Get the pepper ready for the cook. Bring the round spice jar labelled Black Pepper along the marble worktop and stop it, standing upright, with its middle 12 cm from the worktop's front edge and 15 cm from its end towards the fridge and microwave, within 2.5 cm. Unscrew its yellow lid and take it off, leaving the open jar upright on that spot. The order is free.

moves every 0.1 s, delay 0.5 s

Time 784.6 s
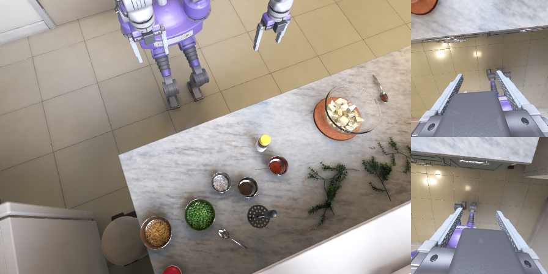C570 R458684387500600500407500463080e428674460 L558699411500600500407500463080e517680488

hold
R500498500e500498500 L500498500e500498500
R500493500e500493501 L500493500e500493500
R500486500e506503485 L500486500e507502489
R501479499e503486494 L500480500e500480501
R500474500e500476500 L500474500e500475500
R500476498e501478499 L500477499e500476500
R501477497e501478498 L501478498e497471505
R500476499e501478499 L500476499e498474503
R500475500e499475502 L500476500e497471505
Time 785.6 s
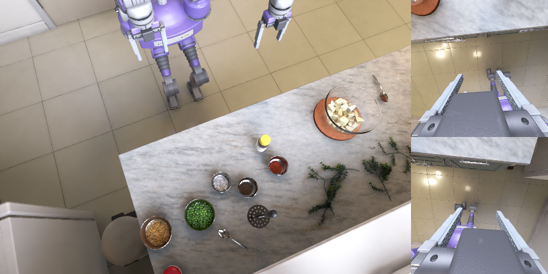C570 R458680388500600500407500463080e430677455 L558694411500600500407500463080e519683484

R501476498e496468509 L501477498e495466509
R501477499e492461518 L501477500e494464511
R500478500e487453530 L501477499e494464510
R500479501498500499500e482444542 L500477500e494465509
R500482501e480443548 L499480500499500500500e494467509
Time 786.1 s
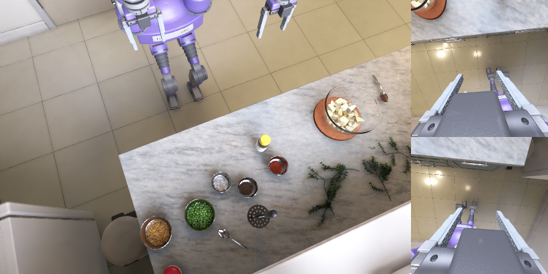C570 R458667388500600500407500463080e430663456 L558681411500600500407500463080e518668485

R499487502e477441555 L500484500e488454519
Re476448557 Le490465516
Re476453556 Le489468517
Re477453555 Le488465520
Re477453554 Le487463521
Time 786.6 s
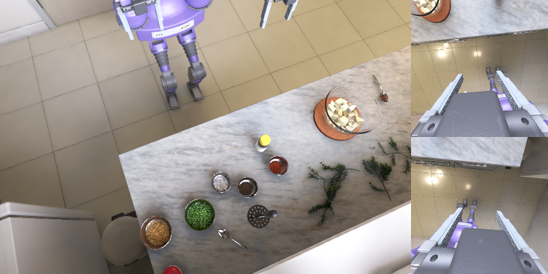C570 R459654387500600501407500463080e432653451 L559669411500600500407500463080e516651489

Re478454553 L500500499e487462522
Re478454553 Le486462522
Re478454553 Le487462522
Re478454553 Le487463522
Re478454553 Le487463522
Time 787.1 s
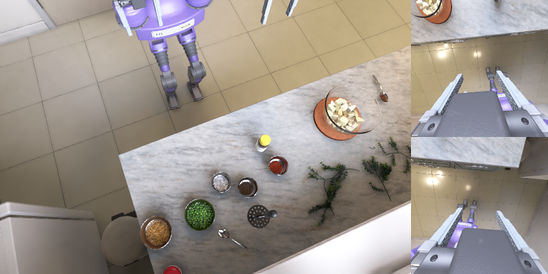C570 R459651387500600500407500463080e432650452 L559666411500600499407500463080e517649488

Re478454553 Le487463522
Re478454553 Le487463522
Re477454554 L500500500e487463522
Re478454553 Le487463522
Re478454553 Le487463522
Re478454553 Le487463522
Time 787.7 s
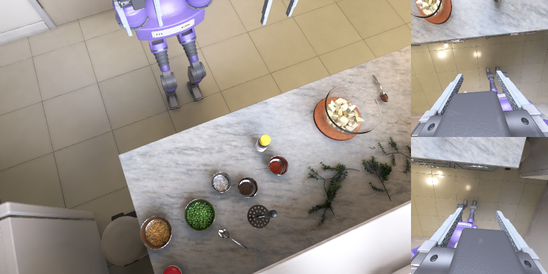C570 R459651387500600500407500463080e431650452 L559666411500600499407500463080e517649488

Re478454553 Le487463522
Re478454553 Le487463522
Re478454553 Le487463522
Re478454553 Le487463522
R500500500500500500500
hold
R501500499e499497503 L500500500500500500485
R507505496498499499500e490481527 L499502498500504500500
R513513494496499498500e484471544 L499504495500508500500
R522524490492498497500 L498508491500513500500
R530533487489497495500 L497511489500517500500
R535537486487496494500 L496514488501519500500e506527482
R536535485487496494500 L498508482502520501500
R536537483485496493500 L500505476503520501500
R536543483484496492500 L502507472502520501500
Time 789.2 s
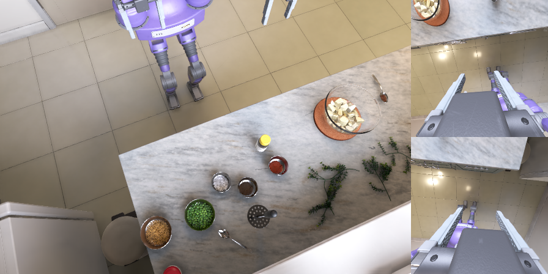C570 R462653385501600499408500462080e433652450 L558667410500600499405500468065e517649487

R534537487483496491500 L503497472502519501500
R534538487481496489500 L504495470502519501500
R534544486479496488500 L505501466503520501500e484470525
R532542489478496487500 L505499467503520501500e484465524
R531538492477496485500 L505493468503519501500e486461521
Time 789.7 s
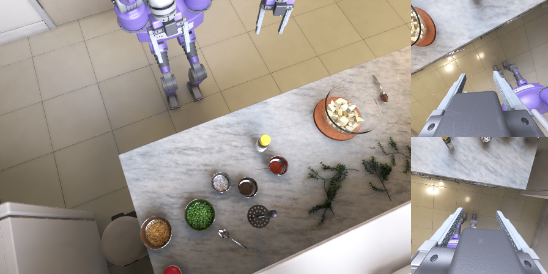C570 R480671375507598484410500456080e441669448 L555679406501600498400501502065e521672476

R531542491476496484500 L505498466503519501500e484455526
R530542490474496483500 L505499466504519501500
R528540492473495481500 L505499468504520501500
R528539494473495480500 L504499469504520501500
R527538494474495480500 L505498466504519501500e486456526
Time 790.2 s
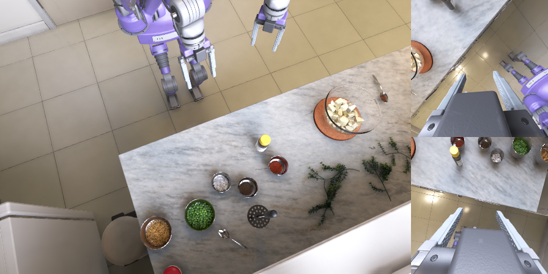C570 R501688364514595473413499450080e452687442 L552688400501600497407502537065e520680473

R527535492475495481500 L506495464504519502500e499486493
R527538490475495481500 L506502465505519502500e500504490
R527537490477495481500e506560502 L505505468506519502500e495485503
R526528491479495483500 L503499472505520501500
R525530486483496486500e501512501 L504502470505520501500e499510493
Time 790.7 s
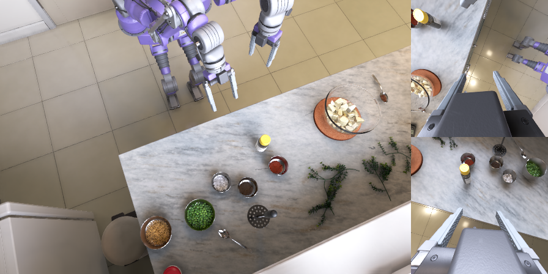C570 R522708354527587458417499445080e462712437 L550698394502600496426504568065e520690468

R529533481484497487500e501494500 L505500470505519501500e498498498
R522526485485498487500e501487499 L506492472506519502500e498487499
R511521493485499488500 L506493474507519502500
R502515500e500491498 L506490478507514502500e499484502
R500512503485500489500e500490499 Le499482503
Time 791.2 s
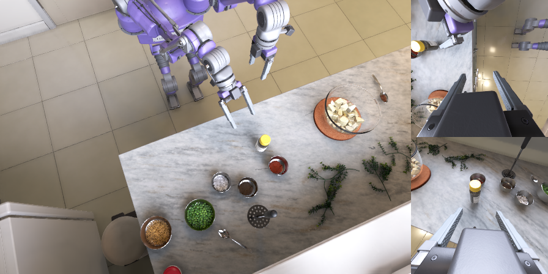C570 R539724345546567442422500438080e466741438 L549705386502600496455505589065e520696463

Re500490498 Le500481503
R494508507487500489500e500490498 L508487480e500481503
Re500490498 Le499481503
Re500490498 Le499481503
Re500490498 Le499481503
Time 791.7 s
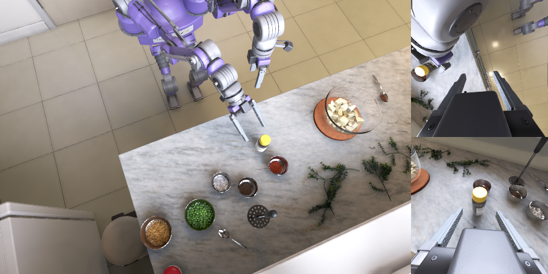C570 R550732336551563441424500435080e466742438 L548710383502600494485506599065e519700462

R500500500500500500500 L500500500500500500500
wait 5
R500500499
R501499497
R501498493500500501500
R501497488
R501497485500501502500
R501496482500501502500
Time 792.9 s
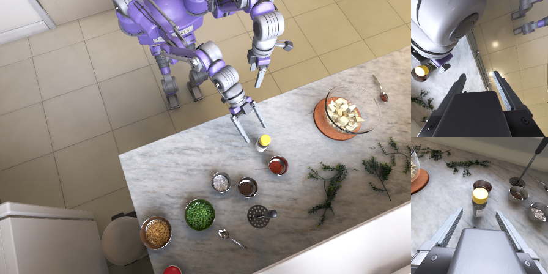C570 R551732335551562440424500435080e467742438 L548710383502600494484506599065e519700462

R500496481500501502500
R497497481500501503500
R494497482500501503500
R491498484499501503500
R489500488499501503500e488457505
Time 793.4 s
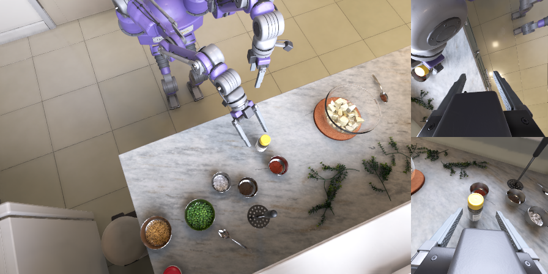C570 R552731330549563440424498436080e466735437 L548710383502600494484506599065e519700462

R489502493499501502500e485449509 Le500500500
R495504498499501500500e504530495 Le499496504
R502508506498500497500e506539499 Le496489512
R509506515496499495500 Le493481520
R510506520496499493500 Le491474527
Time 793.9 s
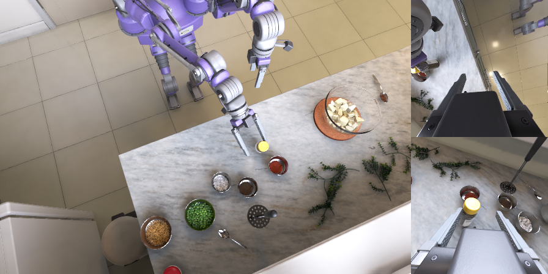C570 R549730321545565439423494437080e461715436 L548710383502600494484506599065e519700462

R507507523495499492500 Le489471530
R502504526493499491500 Le490471527
R500502525492498491500 Le493476520
R498506522492499491500e502513505
R496506519492499491500e502511504 Le499496503
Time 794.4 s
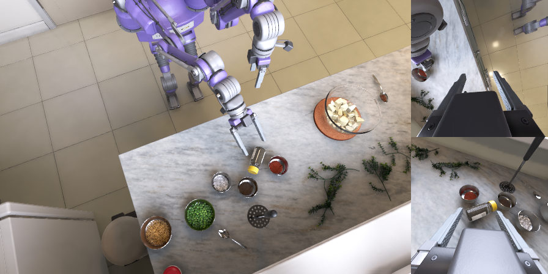C570 R550732323546563438423494437080e465731434 L548710382502600494484506599065e522707454

R496505517e502501502 Le503508493
R496506514492499492500e501496501 Le505515486
Re501499501 Le505517486
Re501498501 Le504515487
Re502498501 Le504514488
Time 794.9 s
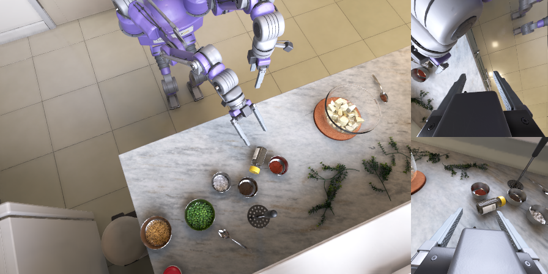C570 R551734333552558438423499436080e466744438 L548711383502600494484506599065e518698464

Re502498501 Le504514488
R496507515e502498501 Le504514488
Re502498501 Le504514488
Re502498501 Le504514488
Re502499501 Le504514488
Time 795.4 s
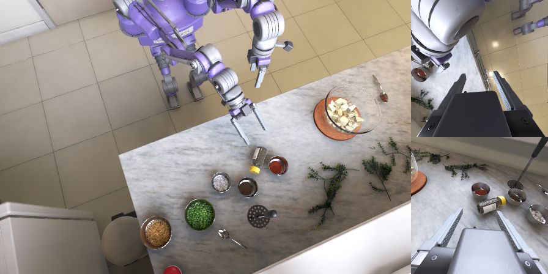C570 R551733333552558437423499436080e466744438 L548710383502600494484506599065e518696465

Re502499501 Le504514488
R499498500500500500500 L500499501
R494490498 L500493505
R486480496 L499486511
R474471493501502501500 L497477519
R463466492503505502500 L495471524500499501500
R455467493505508504500 L491469526500497503500
R450471494507510505500 L488469526499495505500
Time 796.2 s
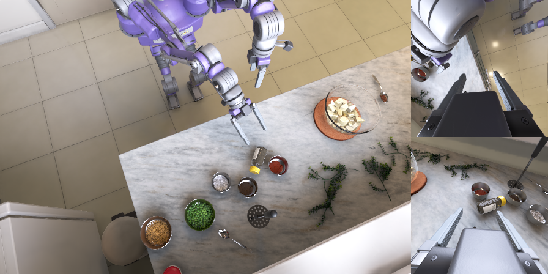C570 R551733333552558437423499436080e466744438 L548710383502600494484506599065e518697465

R448474496508512505500 L486469525499494506500
R446475497508513505500 L485469524499493506500
R446475501508513505500 L484470524499493507500
R448475505508512504500 L483470524499493507500
R454477508508511503500 L485473522499494506500
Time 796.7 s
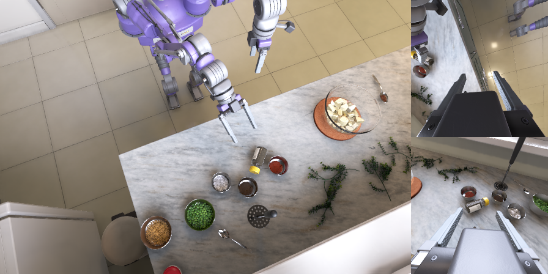C570 R536718330546562437419499441080e462732434 L546698393501600494482506598065e518690469

R459479509507510503500 L485477520499495505500e486465538
R460479510507510503500e486470505 L485479520499494505500e487471534
R457478513509511503500e482463509 L483478522497493506500e486472539
R453477518510512503500e479458514 L480477526496492507500e483472545
R451473525510513502500e479460515 L477473530496492507500e487481533
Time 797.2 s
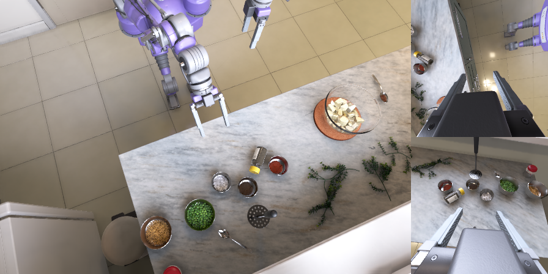C570 R508705330526575439408499460080e453715432 L538681406490599491470506595065e516677479

R453475526510513502500e480463515 L481477520497491508500e490484527
R456479527510513502500e481467516 L488491506496490509500e487483532
R456477533510514501500e480466520 L496502495496490509500e490488527
R458477538510514500500e478464525 L505513483495490508500e496497513
R463479538510513500500e479465528 L511519474495491508500e500501505
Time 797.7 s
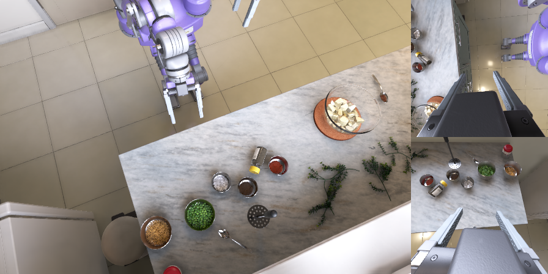C570 R485693336511584447402499479080e445698435 L529669418481597486458505591065e510664495

R469482536509511499500e481467530 L513521472496492507500e501501501
R473484535508510499500e481467534 L513521475496493506500e502502500
R473484539508511499500e482471533 L514522476496493505500e502502500
R473483545509512498500e483473534 L517523475495492505500e503502499
R475483550510513497500e483474536 L519525473494491506500e504503497
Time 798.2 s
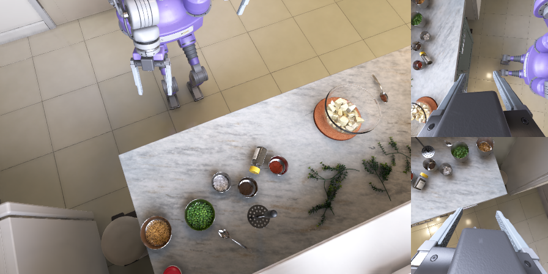C570 R461680353498593463400499503080e435681443 L524665420470592475442503582065e505656509

R476482553510514497500e489488520 L520525473494492506500e505504495
R482486544511515496500 L520526472495492505500
R487499534511515495500 L521526471495492505500
R492511521511515495500 L519525473495493505500
R497520508511515494500 L518525473495493504500
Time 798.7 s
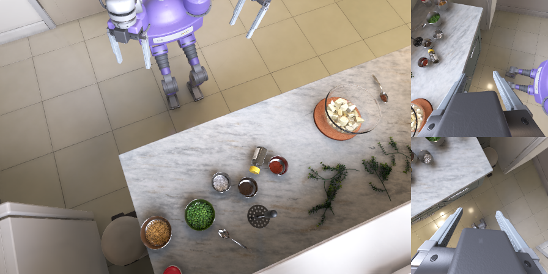C570 R446671373494598480403499524080e425665459 L531677405464586463431502572065e505656510

R506527497511516494500 L517526470495493504500
R515531492510516493500 L517527470495493504493
R522532491509515492500 L518527472495493503500
R525532490509515491500 L518526474494493503500
R527533486509516491500 L519526474494494503500
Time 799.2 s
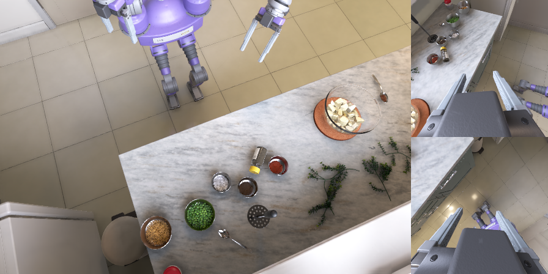C570 R437668395500600499413500549080e419657473 L542691391461577450421501562065e509659506

R528534480508516491500 L519527473495494503500
R530535476507515490500 L519528474495494503500
R530536472506515490500 L519528475495494503500
R528534471505514490500 L519526478495494502500
R525532471504513491500 L517524480496494502500
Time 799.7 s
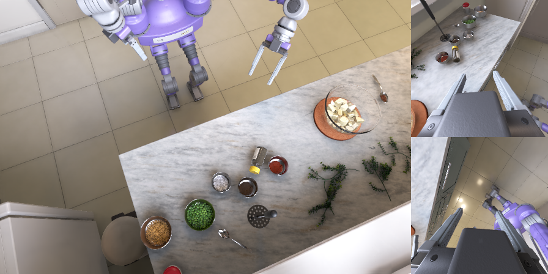C570 R445684391516598515430500572080e418657474 L551705376463569438414501551065e514663499

R519525477503510493500 L513519485497496502500
R513516484502507495500 L509513490497497501500
R507508492 L505507495
R502503497
hold
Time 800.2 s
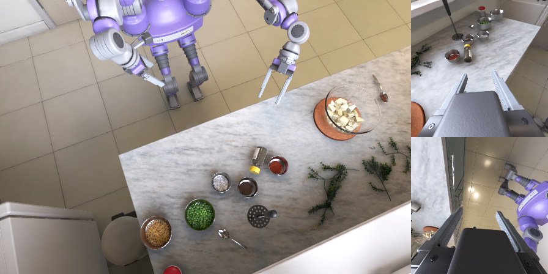C570 R460702379537591520453500588080e419660466 L561719362467561428409500542058e521670491

hold
R500499500
R500494500e500494501 L500495500e500495500
R500486500e500486501 L500486500e500487500
R500478500e500479501 L500478499e500479500
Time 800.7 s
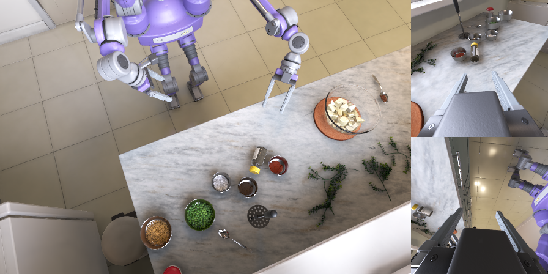C570 R466710371546587519463500593080e420663461 L566725358469557424407500537058e523673488

R500474499e500476500 L501473499e500476499
R500473499e500475500 L501472499e500474499
R500475499e500474501 L500474499e500474499
R500476500e500473502 L500477499e500473499
R500477499499500499500e500472503 L500477500e500472499
R500479499e500471503 L500478500e500471499
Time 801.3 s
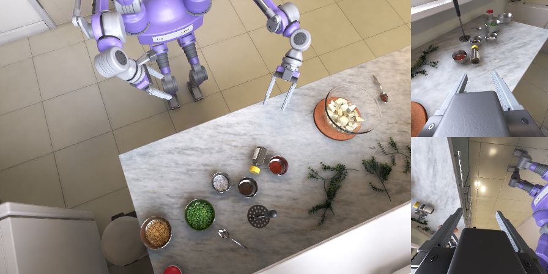C570 R466705371546587519462500593080e420659461 L566720357470557424407500537058e523668488

R500481500500500500500e501471502 L500481500e500470498
R500486501e501470502 L500487501e501470497
R500495502e501478503 L500497502e501479498
hold
hold
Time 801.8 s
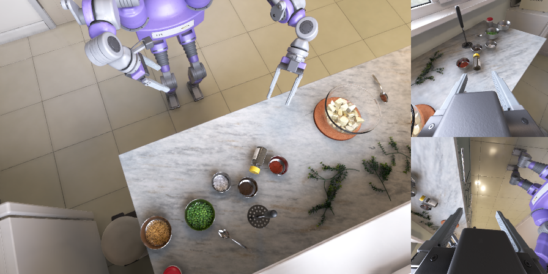C570 R466691371547587518462501593080e420645461 L566706357470557424407500537058e523654487

R499498502500500500500 L499497502
hold
L500500498
L499506494
L498513490501500500500
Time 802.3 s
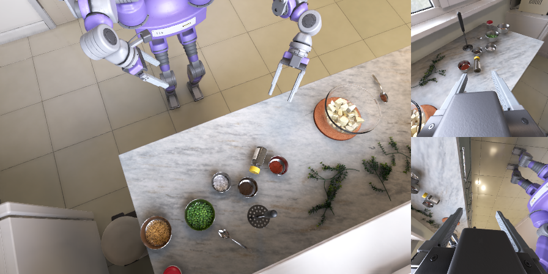C570 R467686371547587519463500593080e421632462 L566701357470557424407500537058e524642486

L497523484502500499500
L496533477502500499500
L495538473502500499500
L494539472502499499500
L494538472502499499500
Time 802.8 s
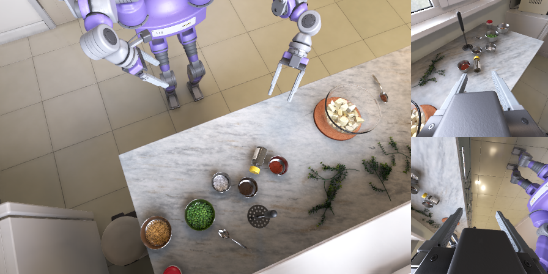C570 R466686371546587519463500593080e421633462 L565702357469557424407500537058e524643486

L493537471503500499500
L493534472503500499500
L493531474502500499500
L494523480
L495515486501500499500
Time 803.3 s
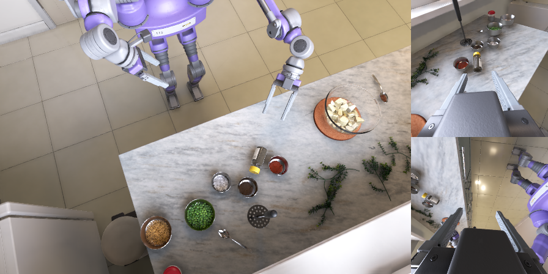C570 R466685371546587519463500593080e421633462 L563719345471560426407500537058e527652475

L497507492
hold
L500500500
hold
hold
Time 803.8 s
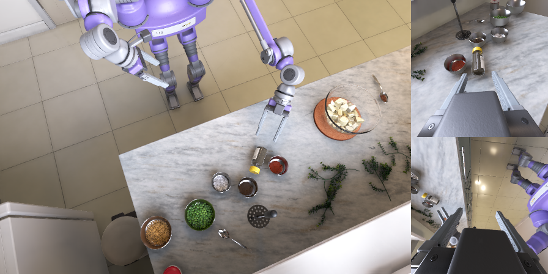C570 R466685371546587519463500593080e421633462 L559736331471564428407500537058e529667464

L499503496
L497508490
L494513485
L493516483
L494516483
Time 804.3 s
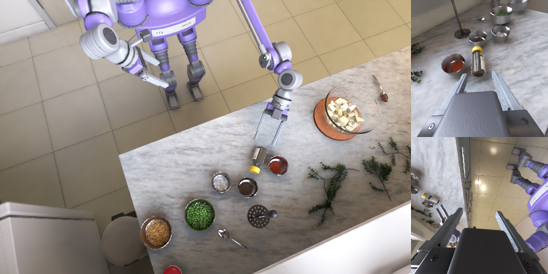C570 R466685371547587519463500593080e421633462 L559738329472564429407500537058e529669462

L495515484500500500460
L495512487500500500460
L497508492500500500460
L499504496500500500460
L500502499500500500490
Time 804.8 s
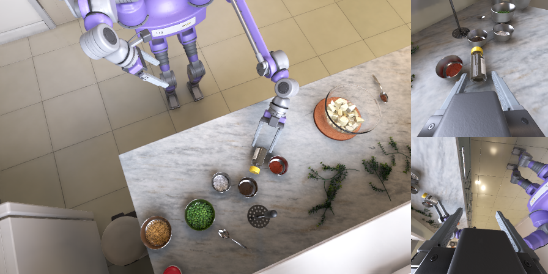C570 R466685371547587519463500593080e421633462 L556744323472564429407500537058e529676458

L500502499500500500490
L500502499500500500490
hold
hold
hold
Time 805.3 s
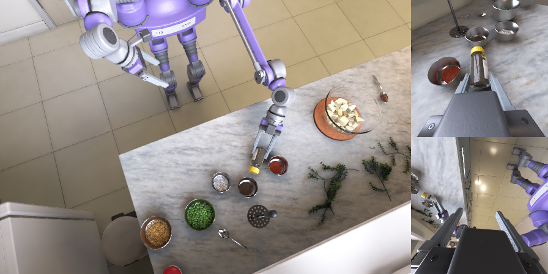C570 R466685371547587518463500593080e421633462 L555748318472564429407500537042e529685454

R509506494500500500490 L500499502500501500500
R519513489 L500496507500503500500
R531520483 L498493515500508500500
R538525479 L495492522500513500500
R542529478 L490494526500517501500
R542530477 L486497527500518501500
R542530478 L484499527500519500500
R542530479500501500500 L481499525500519500500
R541532480 L480500524500519500500
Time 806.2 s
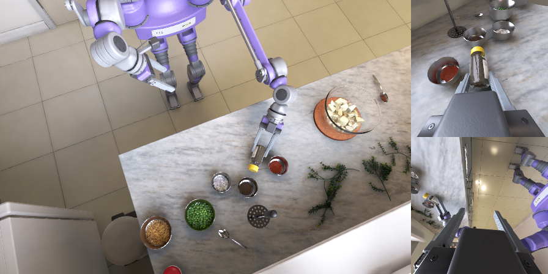C570 R474690367546587519463500593070e423636457 L554747321468565431409500542042e530682456

R541533480 L479501523500519500500
R540534481500500500500 L478502522500518501500
R539535484 L477503520500518501500
R535535488 L479504516500516500500
R531532491 L482505513500514500500
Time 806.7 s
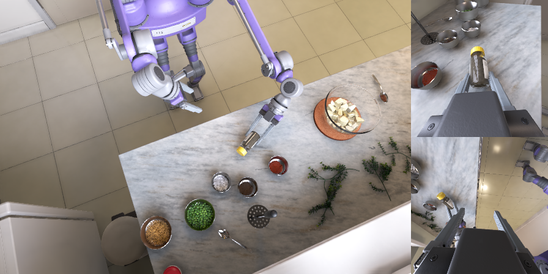C570 R496706355546587519463500593070e432648442 L547745335447565445427500569042e532679458

R522525495 L488505509500510500500
R513517498 L494504505500506500500
R505508500 L498502502
hold
R500500500
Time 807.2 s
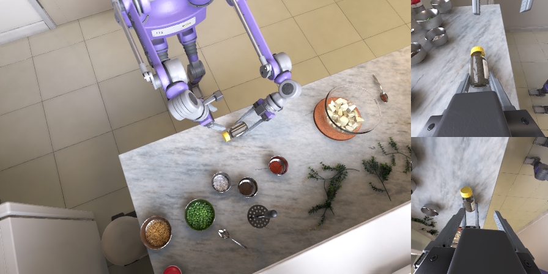C570 R517724346546587519463499593070e444668429 L535747346432564464453500588042e531680457

hold
L500500500500500500500
hold
hold
hold
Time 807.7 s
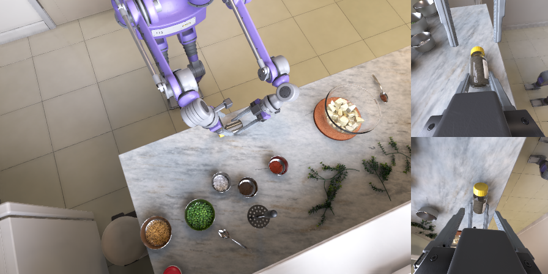C570 R523732345546587519463499593070e448675426 L532748349429564471463500593042e531682456

R501502500 L500501500500500500523
R503506501 L501500500
R505510502 L508494503
R507514503 L515486507501500500500
R509517504 L520480511502502497500
R509518504 L522476513502505494500
R509519503 L522474515503507491500
R509519503 L521474517504508489500
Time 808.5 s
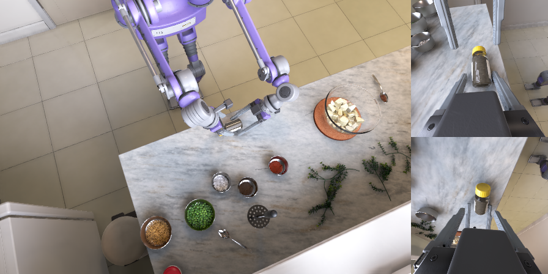C570 R524734345546587519463499593070e448675426 L532748349429564471463500593064e531682456

R509517504 L519474517504509488500
R507515503500500500460 L518474517503509488500
R506512502500500500460 L514478513502507490500
R504508502500500500460 L510484510501505493500
R502504501500500500460 L505492505501503496500
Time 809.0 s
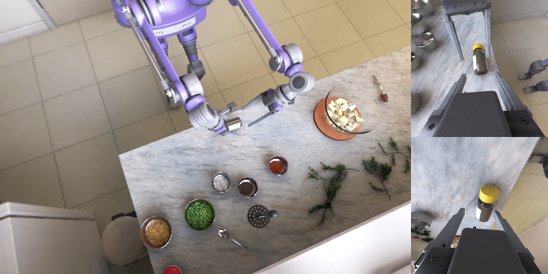C570 R529743347546587519463500593070e450677426 L543736355434572479470500595065e534680458

R500501500500500500490
R500501500500500500490
R500501500500500500490
hold
hold
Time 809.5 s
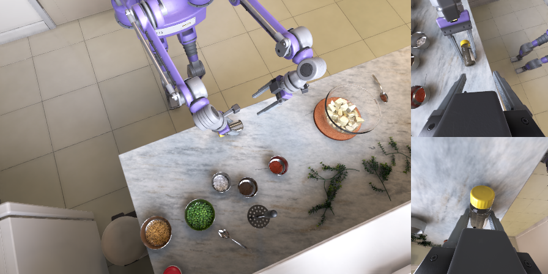C570 R532749348546587519463500593042e452679426 L551725362446584490482500598065e534680459

L500500500
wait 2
R498497502499496503500 L499499504500501500500
R496493505497493507500 L497498508500501499500
R494489509496489509500 L497497511500502498500
R492488511494487511500 L498496512500504497500
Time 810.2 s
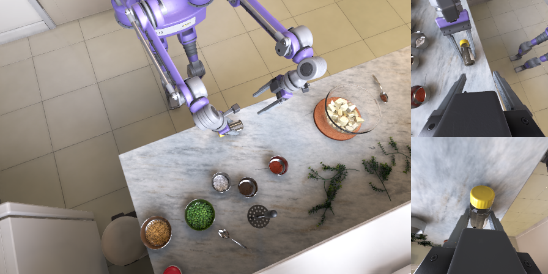C570 R532749348546587519463500593042e452679426 L551725363446584491483500598065e534681458

R492489510493486512500 L499495511501506497500
R493490507493486511500 L500494510501507496500
R494491505492486510500 L501494508500507495500
R494492504492486510500 L502493507500508494500
R496494503491486510500 L502492507500509494500
